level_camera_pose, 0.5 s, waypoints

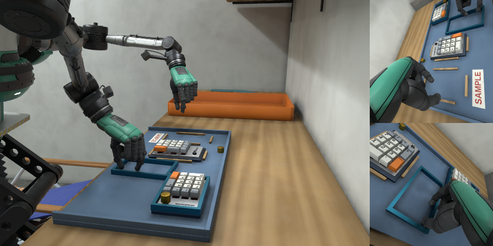R -141 313 743, 0 100 0, 98 0 -21, 16, tips 15 25 125, 15 68 126, 7 44 74, -10 40 66, -21 40 59. L -17 232 1041, 1 100 0, -39 0 92, 15, tips 15 -26 125, 15 -68 125, 7 -44 74, -10 -40 66, -22 -39 60. Base. Camera 347, 0 27 96, 100 1 0
R465578436500600500598500479016t500500500i500500500m500500500r500500500l500500500 L496558510501600500461500592015t500500500i500500500m500500500r500500500l500500500 B500500500

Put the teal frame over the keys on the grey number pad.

R465574436500600500598500479015t500501499m500501499 Lt500501500
